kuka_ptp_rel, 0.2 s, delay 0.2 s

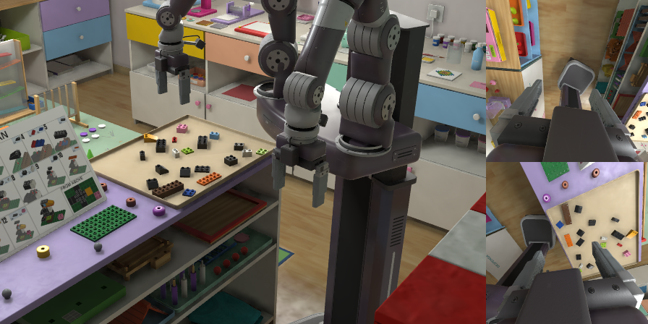R joints 33 1 22 119 0 38 -45, 301 -350 1073, -1 0 -100, 21 -98 -1, 94. L joints 21 1 14 131 0 34 -3, 302 279 1075, 0 0 -100, 30 -95 0, 94. Torso joints 777. Base. Camera 1023 1302 1777, -44 -77 -45, -87 49 1

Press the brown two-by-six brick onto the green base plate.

R: PTP_REL {A1 -0.02, A2 -0.10, A3 0.00, A4 0.09, A5 -0.01, A6 -0.02, A7 0.02}
L: PTP_REL {A1 0.10, A2 -0.04, A3 0.00, A4 0.04, A5 0.03, A6 -0.02, A7 -0.12}
SET_base({forward 0.6, left -2.3, turn_left 0.46})
